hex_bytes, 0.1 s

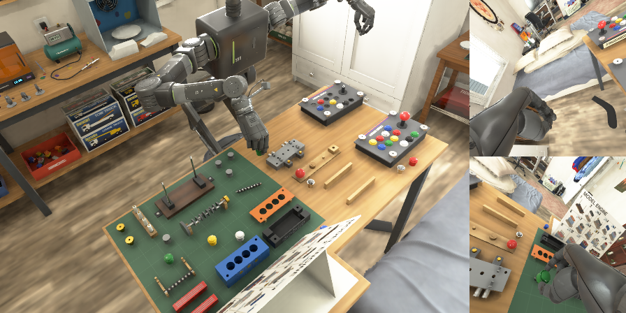R 4 797 833, 0 100 0, 48 0 -88, 13, tips 15 27 124, 15 65 125, 6 45 64, -10 42 57, -22 41 52. L 497 741 1482, 0 100 -1, -84 0 54, 0, tips 12 -44 121, 24 -48 125, 7 -53 126, -10 -42 61, -22 -40 55. Base. Camera 1735, -7 70 71, 99 10 0

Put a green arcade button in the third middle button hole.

9077CB8047E981A788FFF800800800800800800800800800800800800800800800800800800800800800FED800800800800800800800800800800800800800800800800800800
